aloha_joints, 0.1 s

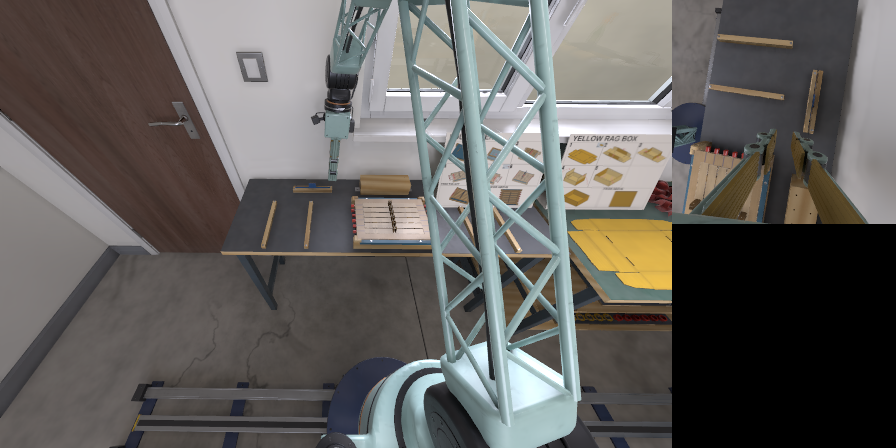R joints -14 40 94 8 52 -82, 792 224 147, -12 8 -99, 99 1 -12, 30. Torso joints 13. Base. Head 0 50. Camera 57 210 707, 64 0 -77, 0 -100 0
[-0.240, 0.706, 1.632, 0.137, 0.903, -1.429, 0.17, 0.013, 0.000, 0.000, 0.000, 0.000, 0.877]

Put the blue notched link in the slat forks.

[-0.311, 0.740, 1.575, 0.079, 0.859, -1.312, 0.17, 0.013, 0.000, 0.000, 0.000, 0.001, 0.877]
